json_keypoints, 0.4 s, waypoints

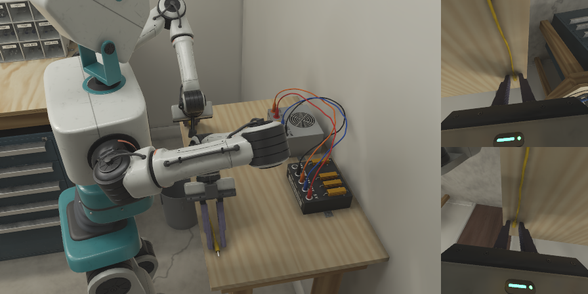R 251 -261 17, -12 -63 -77, 98 -18 0, 24. L 347 266 17, 12 63 -77, -98 18 0, 24. Base. Camera 20 -934 954, 26 72 -65, 94 -35 -1
{"right": {"points": [265.0, -185.0, 108.8, 229.1, -257.1, 17.1, 272.5, -264.9, 16.9]}, "left": {"points": [332.9, 189.8, 108.9, 325.4, 269.6, 16.9, 368.8, 261.5, 17.0]}, "base": [0.0, 0.0, 0.000]}

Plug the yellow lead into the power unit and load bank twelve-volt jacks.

{"right": {"points": [264.7, -185.7, 109.0, 241.6, -259.4, 16.6, 261.4, -263.0, 16.7]}, "left": {"points": [332.5, 190.0, 108.5, 337.1, 267.5, 16.5, 356.9, 263.8, 16.6]}, "base": [-0.7, 0.1, 0.000]}
